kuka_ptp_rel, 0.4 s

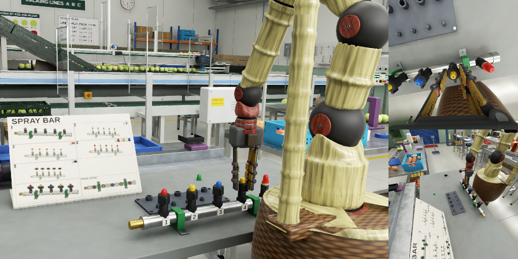R joints -5 -11 39 127 -1 25 -165, 344 27 958, 0 0 -100, -16 -99 0, 32. Torso joints 263. Base. Camera -601 763 1337, 85 -50 -18, -50 -87 4

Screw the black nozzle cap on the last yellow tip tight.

PTP_REL {A1 -0.01, A2 0.28, A3 -0.03, A4 -0.36, A5 0.38, A6 0.24, A7 39.11}
GRIP(0.0)
